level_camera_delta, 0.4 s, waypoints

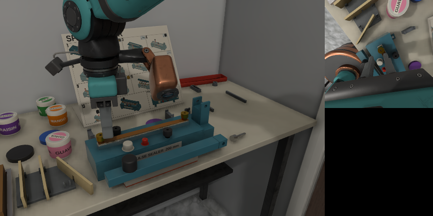R -113 274 455, 0 100 0, -23 0 97, 27. Camera 379, 0 45 89, 100 0 0

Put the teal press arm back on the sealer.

R580496474500473500523
